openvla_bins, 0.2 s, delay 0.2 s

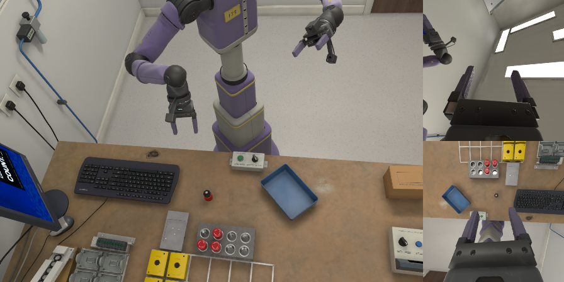R -81 -35 1125, 12 84 53, -99 6 13, 54. L 268 -257 1014, -56 67 -48, 62 -5 -79, 68. Camera 1421, -14 -49 -86

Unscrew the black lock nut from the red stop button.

131 137 144 128 128 128 203 130 137 144 128 128 128 255
